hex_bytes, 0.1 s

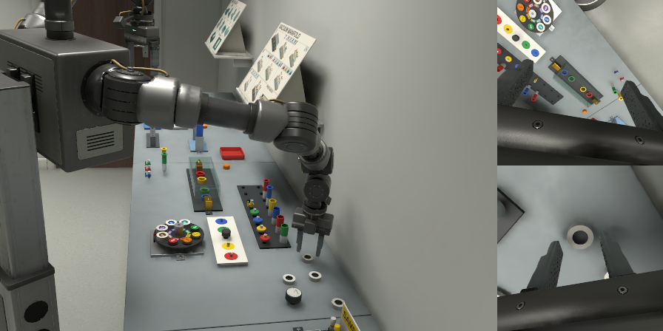R 233 769 1221, 0 100 1, 95 0 -32, 47. L -290 305 1410, 0 100 0, -71 0 71, 110. Base. Camera 808, 3 39 92, 100 -7 0

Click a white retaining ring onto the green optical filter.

7FF801833800800800934800800800800800800000800800800
